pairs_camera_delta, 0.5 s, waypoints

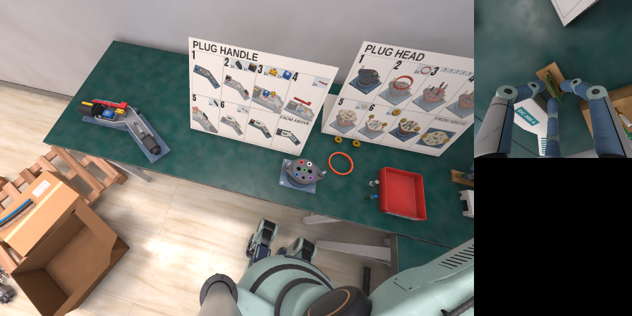R 782 56 617, 0 36 93, 97 -21 8, 30, tips 0 -23 146, 20 11 146, -20 11 146. Base. Camera 642, 0 -36 -93

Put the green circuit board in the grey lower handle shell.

position x=+0 y=+0 z=+0 rotation rx=+0.0 ry=-0.1 rz=-0.5 grip=-14 thumb thumb_x=+0 thumb_y=+7 thumb_z=+0 index index_x=-6 index_y=-3 index_z=+0 middle middle_x=+7 middle_y=-4 middle_z=+0 | base forward=+0 left=+1 turn_left=+0.0
